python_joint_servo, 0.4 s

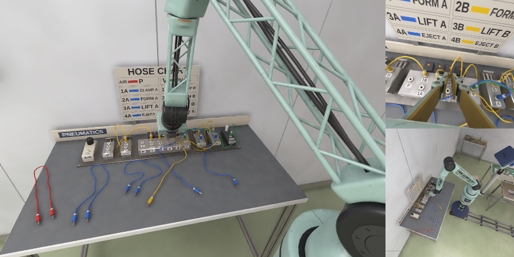R joints 62 48 125 35 -35 -7, 313 -762 94, -2 -66 -75, -100 2 1, 12. Torso joints 238. Base. Camera 434 107 721, -23 -80 -56, -97 25 5
arm.servo_j([1.079, 0.832, 2.187, 0.606, -0.613, -0.118])
arm.gripper.move(0.012)
torso.move(0.238)
base.move(0.000, 0.000, 0.000)

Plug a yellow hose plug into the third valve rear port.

arm.servo_j([1.080, 0.839, 2.184, 0.604, -0.610, -0.116])
arm.gripper.move(0.000)
